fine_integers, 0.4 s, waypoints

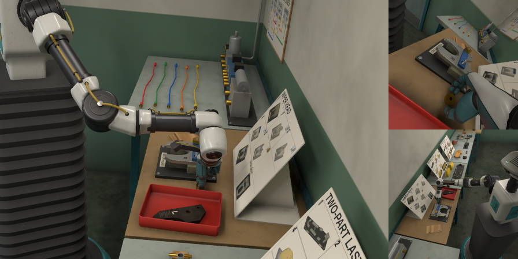R 406 -497 22, -1 0 -100, 47 88 0, 38, tips 15 20 124, 24 73 126, 6 74 125, -10 40 66, -21 39 59. Base. Camera -197 -1526 764, 43 80 -42, 89 -44 9
40624,-49724,2207,-7546,-30432,-28,3819,1496,2012,12420,2387,7308,12567,618,7356,12516,-983,4019,6604,-2107,3935,5948,0,0,0

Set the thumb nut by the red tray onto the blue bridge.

40651,-49656,1676,-7540,-30452,8,3562,1497,2214,12420,2387,7008,12567,618,7156,12516,-985,4018,6557,-2172,3946,5905,0,-2,1
